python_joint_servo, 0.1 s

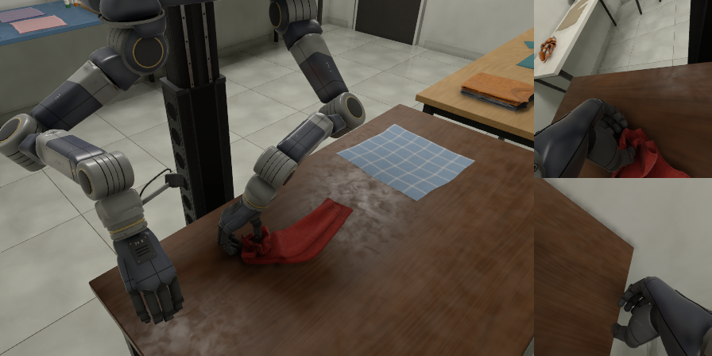R joints 89 60 -88 103 53 -62 13, 465 -382 252, 0 0 -100, 100 0 0, 28, tips 15 25 124, 21 69 125, 4 68 125, -12 69 122, -28 71 109. L joints -10 49 -68 67 68 -79 -65, 342 -139 149, 12 14 -98, 65 74 19, 33, tips 15 -22 124, 21 -71 125, 4 -70 125, -12 -71 122, -28 -72 109. Torso joints 610. Base. Camera 928 -499 835, -65 47 -59, 60 80 -1
right.servo_j([1.558, 1.050, -1.543, 1.799, 0.925, -1.076, 0.225])
right.gripper.move(0.028)
right.move_thumb(0.015, 0.025, 0.124)
right.move_index(0.021, 0.069, 0.125)
right.move_middle(0.004, 0.068, 0.125)
right.move_ring(-0.012, 0.069, 0.122)
right.move_little(-0.028, 0.071, 0.109)
left.servo_j([-0.168, 0.855, -1.184, 1.173, 1.186, -1.375, -1.135])
left.gripper.move(0.033)
left.move_thumb(0.015, -0.022, 0.124)
left.move_index(0.021, -0.071, 0.125)
left.move_middle(0.004, -0.070, 0.125)
left.move_ring(-0.012, -0.071, 0.122)
left.move_little(-0.028, -0.072, 0.109)
torso.move(0.610)
base.move(0.000, 0.000, 0.000)

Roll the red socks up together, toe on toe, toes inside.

right.servo_j([1.556, 1.051, -1.542, 1.799, 0.925, -1.077, 0.227])
left.servo_j([-0.176, 0.865, -1.202, 1.174, 1.151, -1.384, -1.109])
left.gripper.move(0.026)
left.move_thumb(0.015, -0.026, 0.124)
left.move_index(0.021, -0.066, 0.125)
left.move_middle(0.004, -0.065, 0.125)
left.move_ring(-0.012, -0.066, 0.122)
left.move_little(-0.027, -0.068, 0.109)
